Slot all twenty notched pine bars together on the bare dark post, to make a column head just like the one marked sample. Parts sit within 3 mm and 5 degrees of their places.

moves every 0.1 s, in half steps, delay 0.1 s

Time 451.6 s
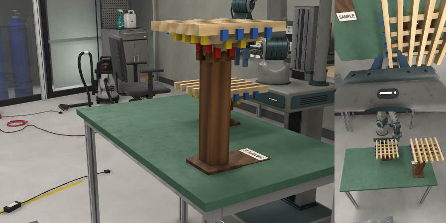C514 R570559653500600500452500588041e616456714

R501500502
hold
hold
hold
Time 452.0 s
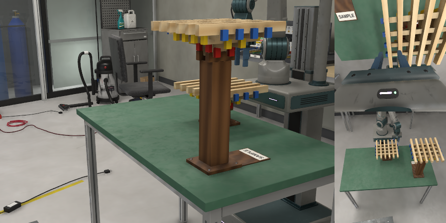C514 R570559653500600500452500588041e616456714

hold
hold
hold
hold
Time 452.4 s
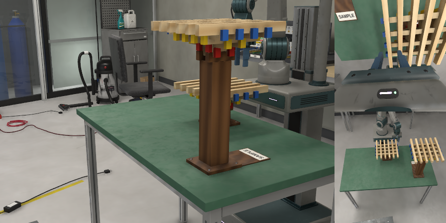C514 R570559653500600500452500588041e616456714

hold
hold
hold
hold
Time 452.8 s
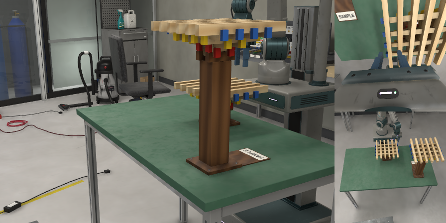C514 R570559653500600500452500588041e616456714

done
